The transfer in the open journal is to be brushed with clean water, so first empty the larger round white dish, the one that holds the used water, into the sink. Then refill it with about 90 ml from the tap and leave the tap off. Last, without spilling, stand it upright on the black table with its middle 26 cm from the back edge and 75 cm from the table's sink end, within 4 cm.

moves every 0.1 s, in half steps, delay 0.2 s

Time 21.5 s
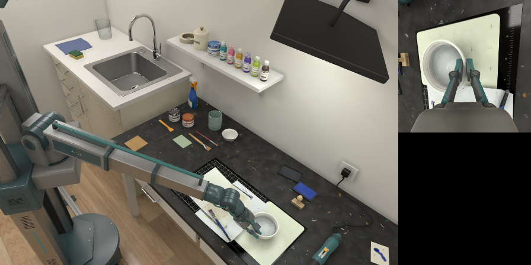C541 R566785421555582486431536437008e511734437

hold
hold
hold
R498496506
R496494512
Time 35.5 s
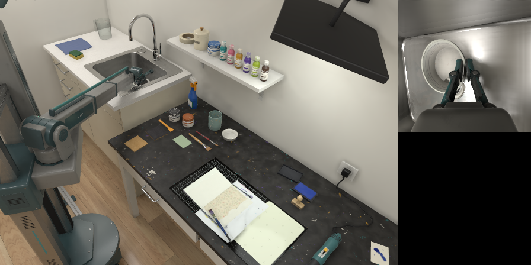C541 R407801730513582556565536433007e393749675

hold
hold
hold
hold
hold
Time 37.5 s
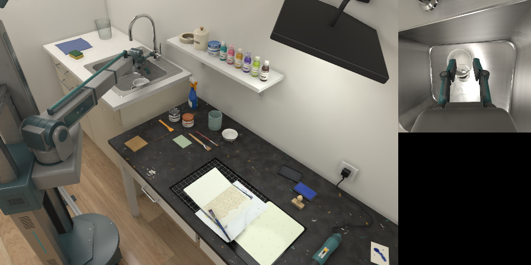C541 R415757727515582556566534433036e398711672

R547394547501492470500
R548398553502492466500
R548402555500492464500
R544412550500492467500
R538424542502492471500
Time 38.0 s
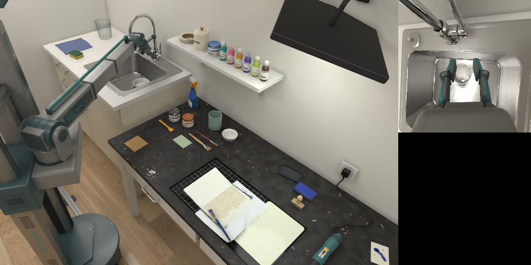C541 R424736736527577557575521437036e401692681

R527444531502494478500
R518462522502496484500
R512476514500498490500
hold
hold
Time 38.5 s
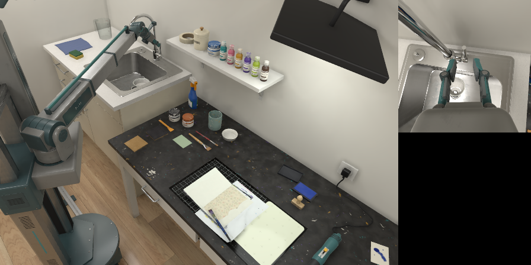C541 R431721744538571559580506441036e402684687

hold
R502506504
R507514511
R514526521
R519536530
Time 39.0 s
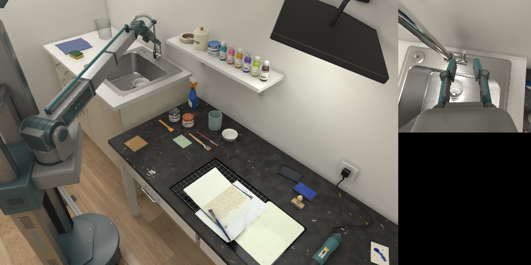C541 R432721745538571559580506441036e402685688

R521540534
R522540533
R517532526
R514522518
R505512509
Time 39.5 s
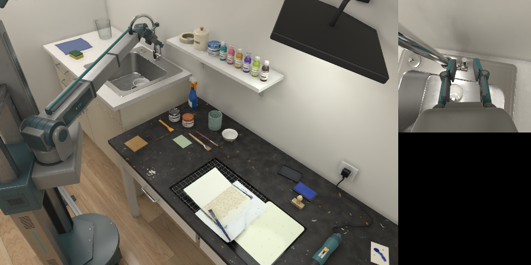C541 R436729751538571559580506441036e406692695

hold
hold
R500500500500500500464
hold
hold
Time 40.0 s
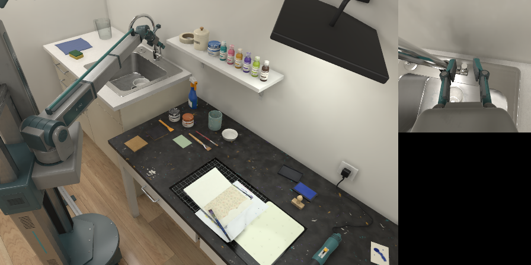C541 R437732753538571559580506441036e407693696

hold
hold
hold
hold
hold
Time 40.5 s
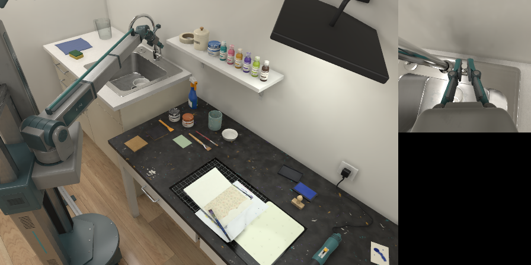C541 R437732753538571559580506441011e407693696

hold
hold
R493500492511502489500
R486502486521502476500
R479504478528500468500
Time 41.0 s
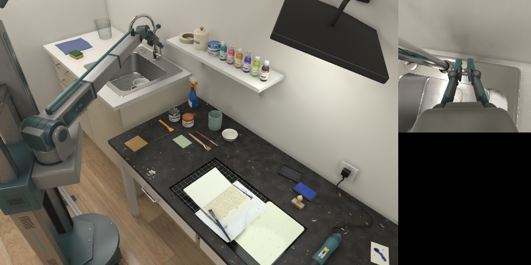C541 R437732753539571559580506441011e406694695

R474506475529500467500
R474508475527500465500
R476510476525498469500
R481508482514498478500
hold
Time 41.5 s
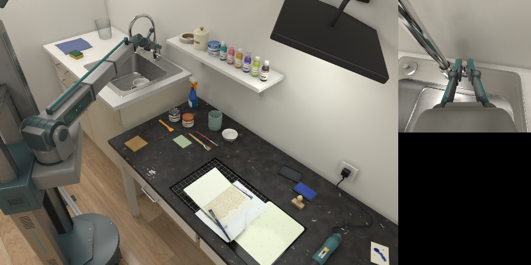C541 R433732749554544572580500440011e394709683

hold
R495504493
hold
hold
hold
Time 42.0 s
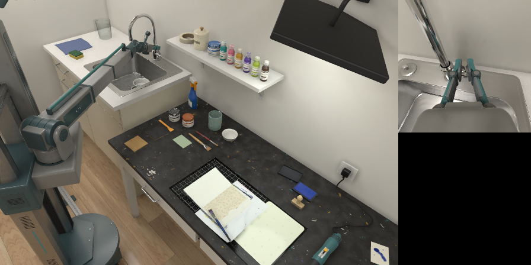C541 R432733748556536575581498441011e393712682

hold
hold
hold
hold
hold
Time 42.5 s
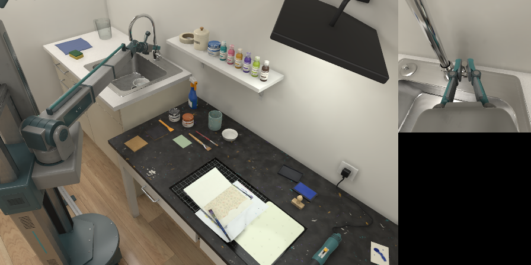C541 R432733748556536575581498441011e393712682

hold
hold
hold
hold
hold
